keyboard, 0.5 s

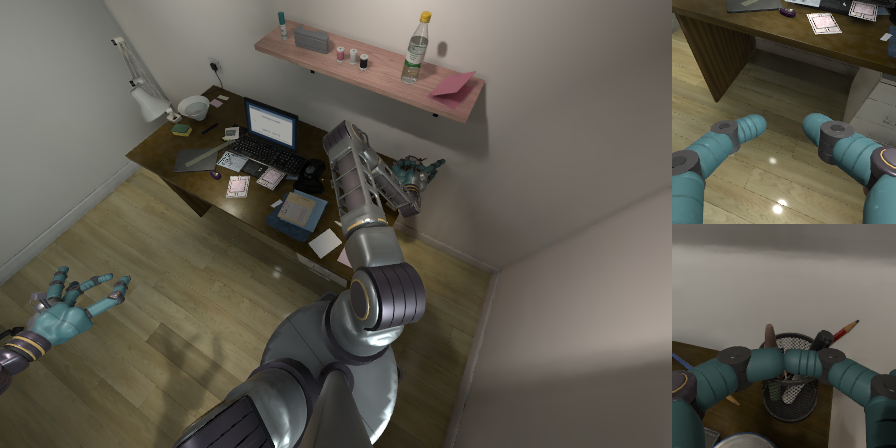R 392 1002 883, 22 25 94, 97 1 -23, 0, tips 0 -14 208, 37 149 219, 0 10 210, -37 137 226. L -796 887 229, 16 51 84, 99 -5 -15, 40, tips 0 35 232, 37 -164 207, 0 -32 234, -37 -164 207. Camera 1117, 0 89 46, 100 0 0

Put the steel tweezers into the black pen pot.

R> f1 s1 thumb 0 -2 1 middle 0 3 2
